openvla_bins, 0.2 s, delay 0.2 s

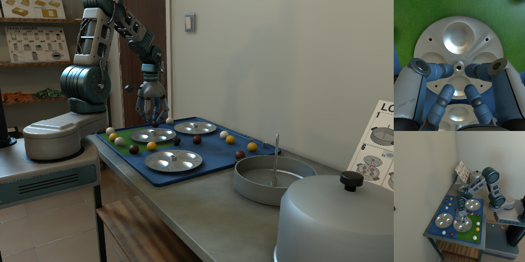R -182 -48 1321, -1 96 30, 21 -29 93, 31, tips 0 -25 158, 25 0 157, 0 25 157, -25 0 157. Base. Camera 1243, 1 -96 -29

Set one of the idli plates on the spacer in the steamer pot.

128 143 132 127 128 128 50 128 128 128 128 128 128 128 128 128 128 128 128 128 128 128
